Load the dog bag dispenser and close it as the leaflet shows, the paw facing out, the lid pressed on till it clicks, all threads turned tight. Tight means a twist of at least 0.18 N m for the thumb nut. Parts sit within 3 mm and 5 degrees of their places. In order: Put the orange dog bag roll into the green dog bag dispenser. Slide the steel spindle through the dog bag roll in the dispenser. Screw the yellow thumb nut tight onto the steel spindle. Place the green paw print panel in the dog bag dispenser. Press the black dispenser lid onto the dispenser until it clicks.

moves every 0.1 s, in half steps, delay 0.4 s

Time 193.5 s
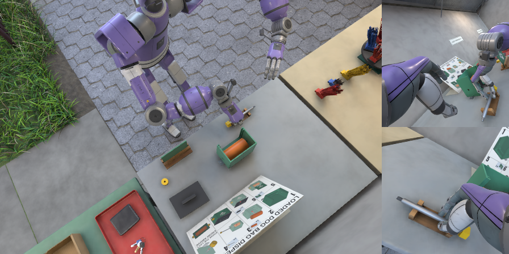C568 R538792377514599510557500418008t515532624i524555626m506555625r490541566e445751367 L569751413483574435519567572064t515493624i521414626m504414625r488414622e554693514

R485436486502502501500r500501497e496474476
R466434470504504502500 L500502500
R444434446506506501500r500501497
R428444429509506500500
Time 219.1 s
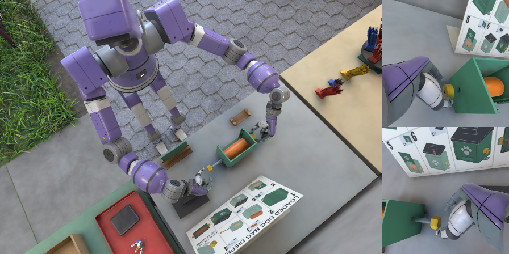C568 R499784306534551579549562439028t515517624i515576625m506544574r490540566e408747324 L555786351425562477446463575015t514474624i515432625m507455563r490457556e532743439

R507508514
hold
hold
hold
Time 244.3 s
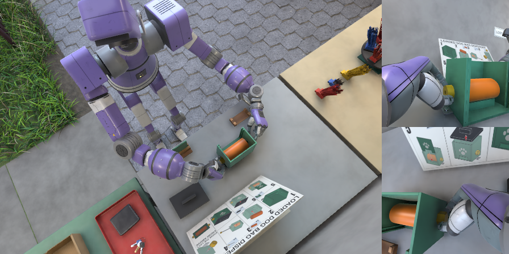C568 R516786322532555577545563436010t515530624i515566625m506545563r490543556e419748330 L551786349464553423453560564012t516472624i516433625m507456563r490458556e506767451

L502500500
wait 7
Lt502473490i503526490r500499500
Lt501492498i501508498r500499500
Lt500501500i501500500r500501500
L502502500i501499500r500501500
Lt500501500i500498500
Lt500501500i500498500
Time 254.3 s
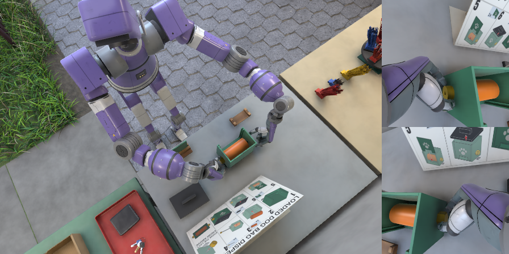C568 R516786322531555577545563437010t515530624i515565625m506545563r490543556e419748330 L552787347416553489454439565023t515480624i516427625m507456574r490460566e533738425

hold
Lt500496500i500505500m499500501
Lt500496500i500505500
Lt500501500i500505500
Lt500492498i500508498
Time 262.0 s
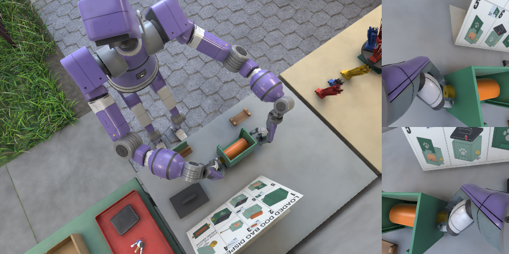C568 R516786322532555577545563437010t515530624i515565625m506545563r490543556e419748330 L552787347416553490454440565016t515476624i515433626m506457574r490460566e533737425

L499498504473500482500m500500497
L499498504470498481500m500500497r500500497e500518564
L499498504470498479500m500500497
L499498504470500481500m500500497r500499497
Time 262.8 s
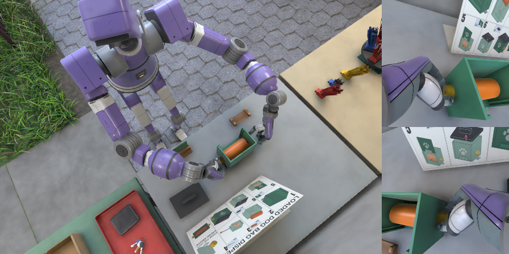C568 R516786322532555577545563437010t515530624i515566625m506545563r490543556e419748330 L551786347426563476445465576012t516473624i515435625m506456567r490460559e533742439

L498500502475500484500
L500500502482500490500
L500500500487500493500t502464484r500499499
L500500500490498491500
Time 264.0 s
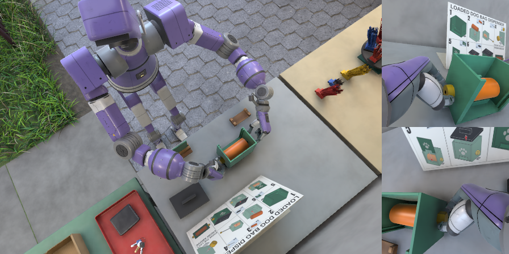C568 R516786322532555577545563437010t515530624i515566625m506545563r490543556e419748330 L551786348444567451443512581013t518472624i515434625m507455563r490457556e525751454

hold
Lt500479493i504524491
Lt500498500i500502500
Lt500501500i500499500
Lt500501500i500499500
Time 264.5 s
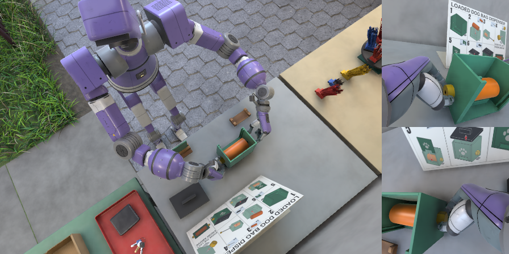C568 R516786322531555577545563437010t515530624i515565625m506545563r490543556e419748330 L551786348443567452443509581013t517472624i515434625m507455563r490457556e526750453

Lt500501499i500499499
Lt499502500i500498500
Lt499508500i501492500m500501504r500501503
Lt498509501i500491500m500501506r500502506
Rt506537482i507463481 Lt498506501i500495500m500500506r500503507
Lt499502500m500500506r500501506
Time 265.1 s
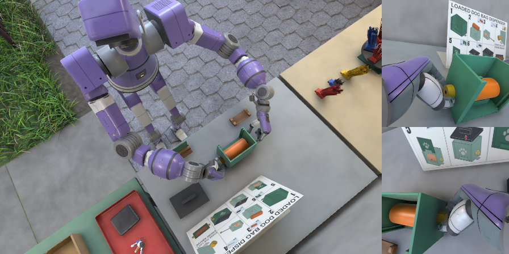C568 R516786322531555577545563437010t515530624i515565625m506545563r490543556e419748330 L551786348443567452442509581017t517475624i515431626m507455563r490457556e526750453

L503496503m500500505r500500504
L512486509m500500504
L523478518
L531472526r500500501
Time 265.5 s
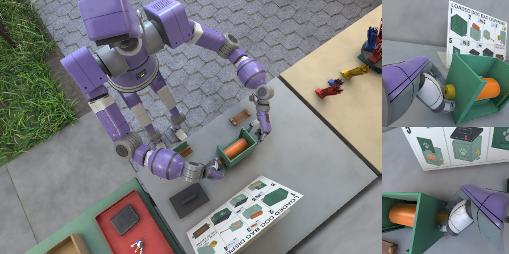C568 R516786322531555577545563437010t515530624i515565625m506545563r490543556e419748330 L551786348443567452442509581029t515483624i515423626m507456568r490459561e526750453

L529476525
L518486512
hold
hold
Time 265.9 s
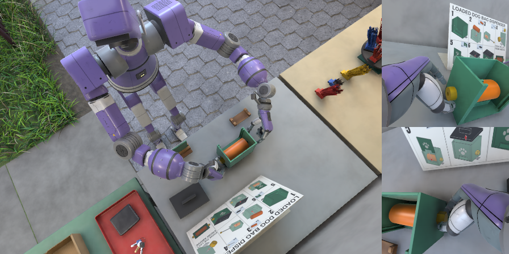C568 R515786322531555577545563436010t515530624i516565625m506545563r490543556e419748330 L553784350443567452442509581028t515483624i515423626m507456574r490459565e526749454

hold
hold
hold
L498502500
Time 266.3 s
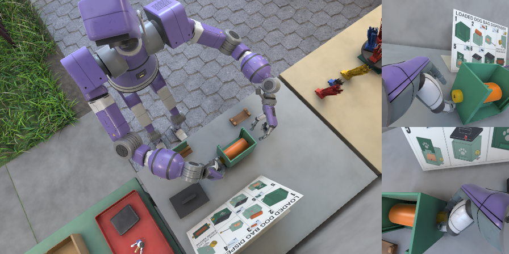C568 R515786322531555577545563436010t515530624i516565625m506545563r490543556e419748330 L557781353443567452442509581028t515483624i515423626m507456574r490459566e528747455

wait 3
Li500499500m500500501
Lt500506501i502492501m499500510
Lt500516501i504484501m498489531
Lt500524500i505477500m499460547
Lt500523498i506480498m500447539
Li505488498m502455517
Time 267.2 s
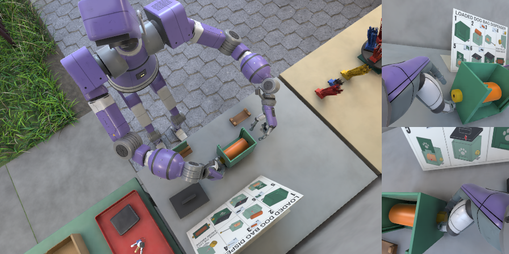C568 R515786322531555577545563436010t515530624i516565625m506545563r490543556e419748330 L557781353443567452442509581029t515483624i515423626m506456575r490459566e528747455

Li503495499m502472502
Lm501487499
hold
R500500500
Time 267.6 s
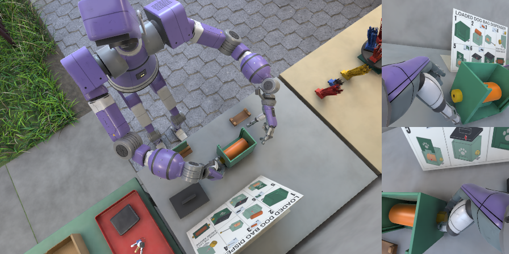C568 R515786322531555577545563436010t515530624i516565625m506545563r490543556e419748330 L557781353443567452442509581089t515509624i521397625m505413626r490459566e528747455

hold
hold
hold
hold
hold
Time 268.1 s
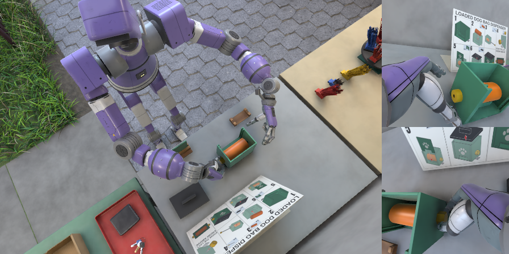C568 R515786322531555577545563436010t516530624i516565625m506545563r490543556e419748330 L557781353443567452442509581096t515512623i523396625m507394625r490459566e528747455

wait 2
Rt504529489i504471488 Lt500497501i501503501m500503500
Rt501510497i501489497 Lt500492501i501508500m500508500
Rt500499500i499500500 Lt500489501i500511500m500512500
Rt499499500i499501500 Lt500489500i500510499m500512500
Rt500499500i500502500 Lt500488500i500510500m500512500
Rt500499500i500502500 Lt500487500i500512500m500512500
Rt500494500i500505500m500500502r500499502 Lt500486500i500512500m500512500
Rt500491500i499508500m500499506r500499505 Lt500488500i500512500m500512500
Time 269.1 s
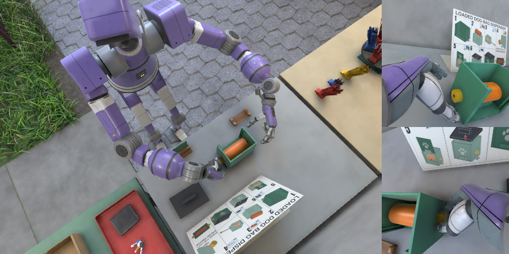C568 R515786322532555577545563436013t515527624i516567625m506545563r490543556e419748330 L557781353443567452442509581082t515503624i524406625m506404625r490459566e528747455

Rt500493500i499506500r500499505 Lt500490500i500512500m500512500
Rt500497500i499502500m500500506r500499506 Lt500491500i500510500m500511500
Ri500499500m500500506r500499505 Lt500492500i500505500m500505500
Rr500499504 Lt500497500i500503500m500504500
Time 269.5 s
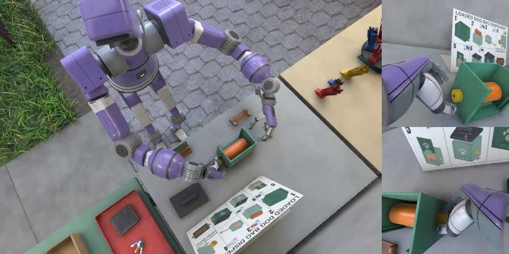C568 R516786322532555577545563437019t515524624i516571625m506544564r490542557e419748330 L557781353443567452442509581052t515487624i524421625m506419625r490459566e528747455

Lt500497500
Lt501493499i500505499m500505499r500500499
R498498498 L502496500t500499500i500501500m500501500r500501500
R493488484 L507478504503500497500t499500500i500499500
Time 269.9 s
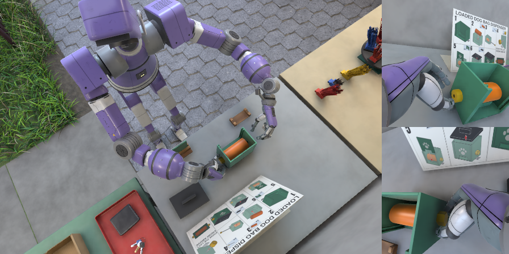C568 R515786322532555577545563437025t515519624i515575625m506544572r490541564e419748330 L557781353443567452442509581030t515476624i524432625m506431625r490459566e528747455

R485476468 L508456508505498495500t500502500r500500501
R473466455m500500501 L499434506505496495500m500499500
R462460450 L482422500506496493500
R452450452 L451416491
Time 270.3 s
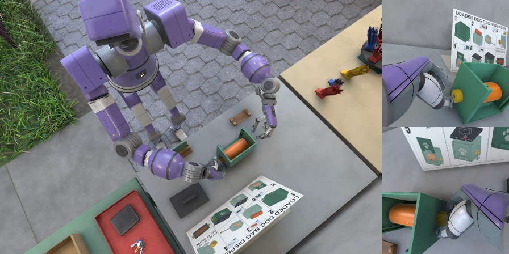C568 R515786321531555577545563437025t515519624i515575625m506544574r490540566e419748329 L557780353443567452442509581023t515473624i524435625m506434625r490460566e528747455

R448446459 L420426484502498498500
R448446466 L396442478
R453450471 L386460476501502504500
R461458475 L381478475503504507500
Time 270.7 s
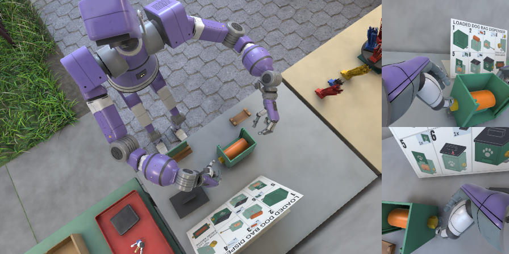C568 R509779312532555577545563436025t515519624i515575625m506543574r490540566e416745326 L556766354448571454441509580026t515474624i524433625m506433625r490460566e531740460

R468464476 L379488474505506505500
R480478487 L375498473507506504500
L379504474510506502500
R500500500 L381508475510506500500
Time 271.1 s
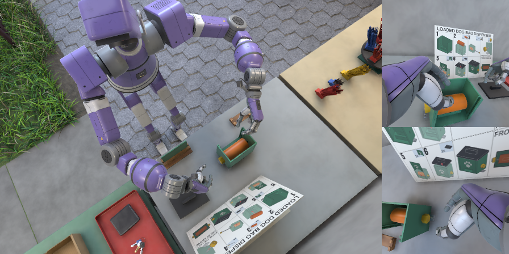C568 R499768305532555577545562436025t515519624i515575625m506544574r490540566e408742321 L534756349447572455441507580026t515474624i524433625m506433625r490460566e533735464

L381510475513506495500
L386512476514504491500
L397510476515502487500
L407508477516500485500
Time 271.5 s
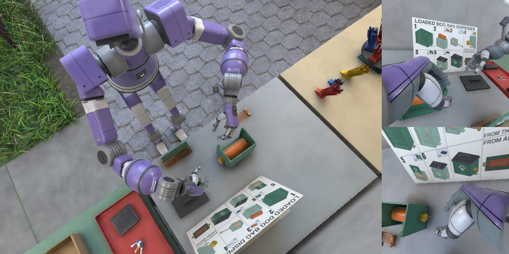C568 R496764303532555577545563436025t515519624i515575625m506544574r490540566e405740319 L509756344444573461444501583026t515474624i524433625m506433625r490460566e532741457

L415506476514500483500
L427504479512498482500
L439502482512496482500e469500411
L448502484510494482500
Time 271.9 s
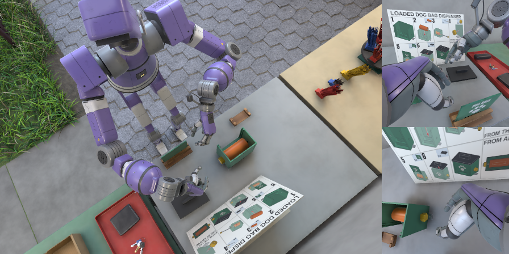C568 R496764303531555577545563437025t515519624i515575625m506544574r490540566e406740319 L486758339449580470446496584026t515474624i524433625m506433625r490460566e527750440

L460502487507496485500
L475502492504498491500
hold
hold
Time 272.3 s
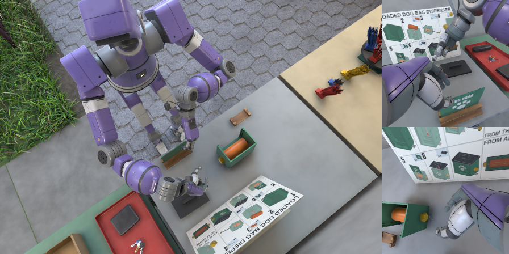C568 R496764303531555577545563437025t515519624i515575625m506544574r490540566e406740319 L472759335460589477443496582026t515474624i524433625m506433625r490460566e520753420

hold
L495516497
L489532493502500502500
L485540493
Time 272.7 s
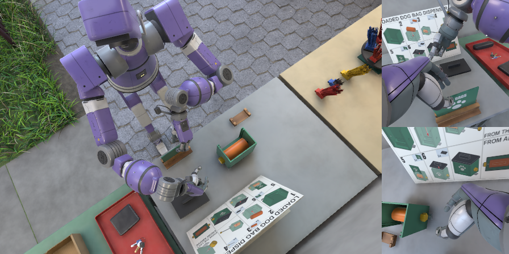C568 R496764303532555577545563437025t515519624i515575625m506544574r490540566e406740319 L468759333466591479442497581026t515474624i524433625m506433625r490460566e516753411

L486536491
L487532493
L491524496
L495512497
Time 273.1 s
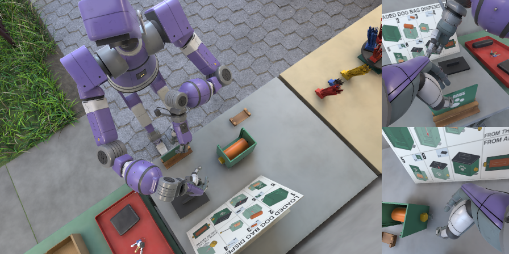C568 R496764303532555577545563437025t515519624i515575625m506544574r490540566e406740319 L466764332465591479442496581026t515474624i524433625m506433625r490460566e515754412

hold
hold
hold
Lt500496500i500505500m500505500
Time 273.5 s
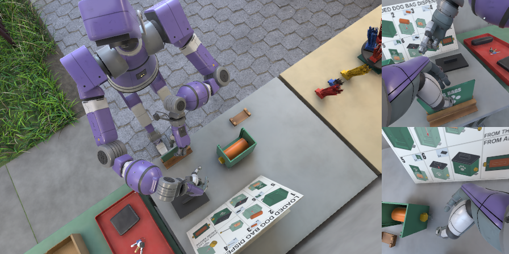C568 R496764303532555577545563437025t515519624i515575625m506544574r490540566e406740319 L464770331465591479442496581026t515474624i524433625m506433625r490460566e513757413

hold
Li500505500m500505500
Lt500497500i500505500m500505500
Lt500497500i500505500m500505500
Lt499497500i500505500m500505500
Lt499497500i500505500m500505500
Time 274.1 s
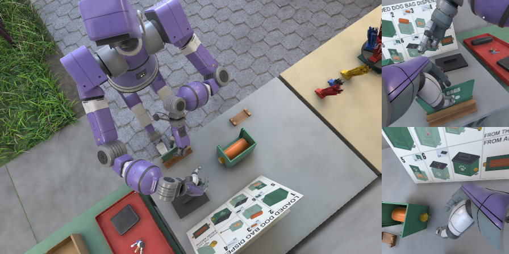C568 R496764303532555577545563437025t515519624i515575625m506544574r490540566e406740319 L464770331465591479442496581020t515471624i524436625m506436625r490460566e512757413

Lt500497500i500505500m500505500
Lt500496500i500505500m500505500
Li500505500m500504500
Lt500496501
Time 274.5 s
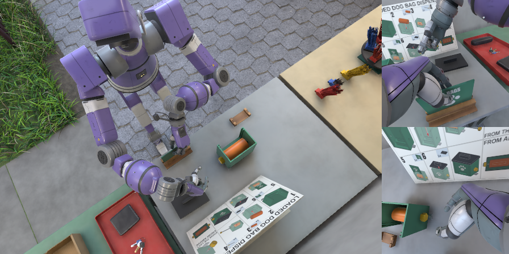C568 R496764303532555577545563437025t515519624i515575625m506544574r490540566e406740319 L464770331465591479442496581010t515468624i524442625m506442625r490460566e512757413

Lt501494498i499503498m499503498r500500499
Lt501487495i498506497m499506496r500500497
Lt502482492i497508496m499508495
L500488500r500500497
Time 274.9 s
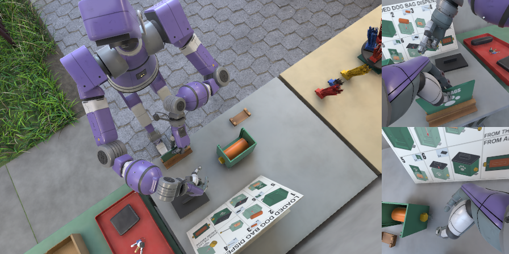C568 R496764303532555577545563437025t515519624i515575625m506544574r490540566e406740319 L464770331465591479442496581002t515465624i524448626m507448626r490460566e512757413

L500464500t502483494i498509497m499509496r500500497e506484481
L508444502e514474476
L524432503i498509496r500500497
L550436507
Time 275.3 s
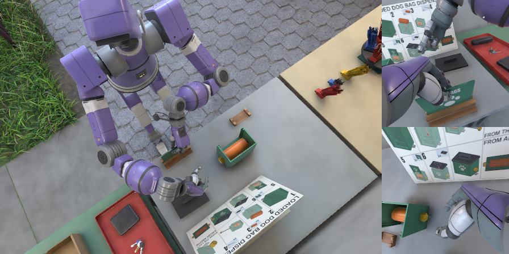C568 R496764303532555577545563437025t515519624i515575625m506544574r490540566e406740319 L464770331465591479442496581000t515463624i524449625m506449625r490460564e512757413

L579438512t503482493r500499497
L599444515500502500500
L609444519
L610444521r500499498
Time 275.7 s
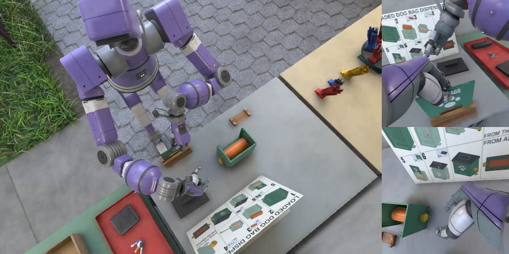C568 R496764303532555577545563437025t515519624i515575625m506544574r490540566e406740319 L466760331465591479442496581000t514463624i524450625m505449625r490460561e515753409

L604448522500500498500e550456550
L600454521
L597460522500500498500
L592470521498500498500
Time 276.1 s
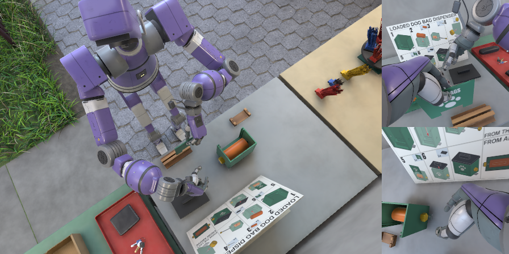C568 R496764303532555577545563437025t515519624i515575625m506544574r490540566e406740319 L485748335464591479442496582000t515463624i523449625m505449625r490459558e525745416

L584478519
L575488515498498498500
L563498512496498499500
L551506510
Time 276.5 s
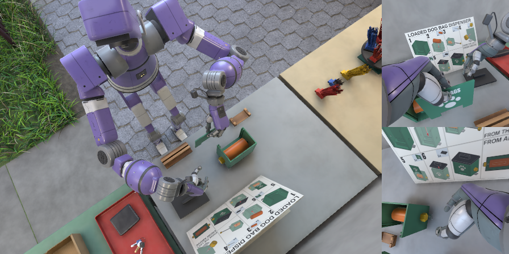C568 R496764303532555577545563437025t515519624i515575625m506544574r490540566e406740319 L506738339465591479442496582000t515463624i523449625m505449625r490458556e534737426

L539514509
L523514505498500498500
L512510503t502483493r500499499
hold
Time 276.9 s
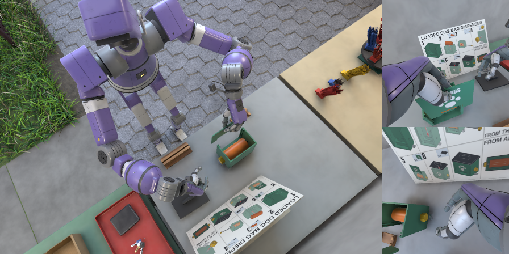C568 R496764303532555577545563437025t515519624i515575625m506544574r490540566e406740319 L521736343466591478442499581000t515463624i523449625m505449625r490458556e536734435

hold
hold
hold
L498498500
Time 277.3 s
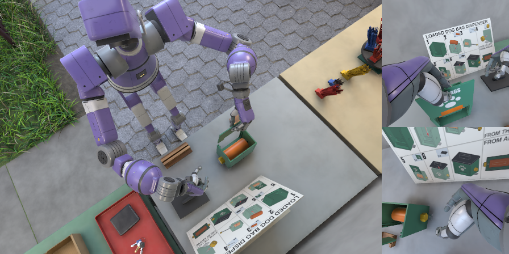C568 R496764303532555577545563437025t515519624i515575625m506544574r490540566e406740319 L527738344467591477442500581000t515463624i523449625m505449625r490458556e537735439

hold
L498498500
hold
hold
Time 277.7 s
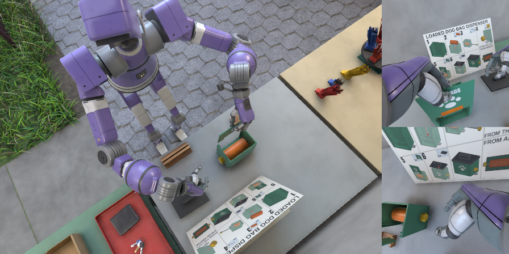C568 R496764303532555577545563437025t515519624i515575625m506544574r490540566e406740319 L527738344467592477442500581000t514463624i523449625m505449625r490457555e537735439

hold
Lt501483494r500502501
hold
hold
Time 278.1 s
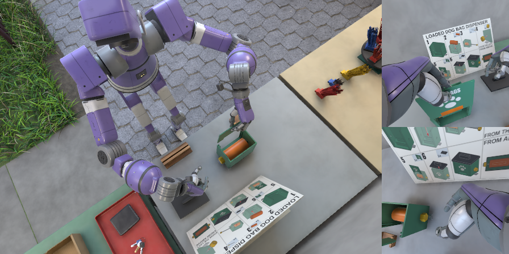C568 R496764303532555577545563437025t515519624i515575625m506544574r490540566e406740319 L527738344467592477442500581000t514463623i523449625m505449625r490457555e537735439

Lr500502501
hold
Lr500502501
hold
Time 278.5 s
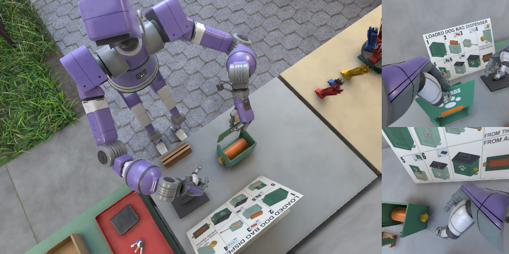C568 R496764303532555577545563437025t515519624i515575625m506544574r490540566e406740319 L527738344467592477442500581000t514463624i523449625m505449625r490459556e537735439

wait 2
L500502500497498497500
L500506500495496495500
L500508500493496494500
L500506500495496495500
L500502500
hold
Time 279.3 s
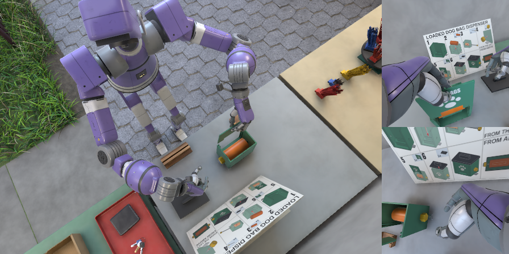C568 R496764303532555577545563437025t515519624i515575625m506544574r490540566e406740319 L527738344469592475441502581000t514463624i523449625m505449625r490461558e536735439

L500500500498500500500
hold
hold
L500500500
